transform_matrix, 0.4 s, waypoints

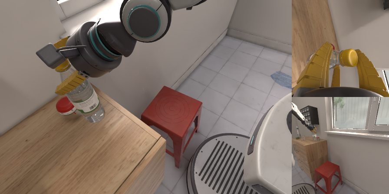R 589 330 987, 71 44 -55, 61 0 79, 60. Camera 273 382 1211, 44 -41 -80, -75 -65 -9
matrix: -0.347 0.614 0.709 0.589 0.898 0.001 0.439 0.330 0.268 0.790 -0.552 0.987; gripper: 0.060

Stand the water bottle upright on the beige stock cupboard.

matrix: -0.343 0.614 0.711 0.589 0.901 0.000 0.435 0.329 0.267 0.789 -0.553 0.978; gripper: 0.022
